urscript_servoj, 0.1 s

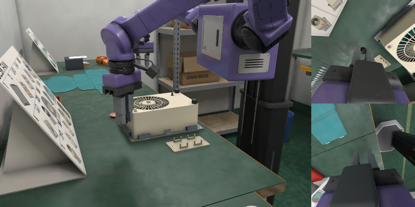R joints 137 70 45 137 71 95 -60, 356 -240 918, 0 0 -100, -100 -2 0, 26. L joints 142 48 25 110 -43 -73 9, 477 299 900, 0 0 -100, -73 -68 0, 17. Torso joints 694. Base. Camera 508 963 1163, -16 -93 -32, -98 17 -1
servoj([2.3933, 1.2210, 0.7828, 2.3925, 1.2460, 1.6637, -1.0483]) # right
rq_move(183) # right
servoj([2.4843, 0.8328, 0.4307, 1.9148, -0.7553, -1.2685, 0.1518]) # left
rq_move(210) # left
set_torso([0.694])
set_base([0.000, 0.000, 0.0000])

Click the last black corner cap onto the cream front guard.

servoj([2.3917, 1.2211, 0.7821, 2.3926, 1.2448, 1.6616, -1.0472]) # right
servoj([2.5529, 0.7596, 0.4790, 2.0350, -0.6942, -1.2687, 0.2865]) # left
rq_move(254) # left
set_base([0.000, 0.000, 0.0004])
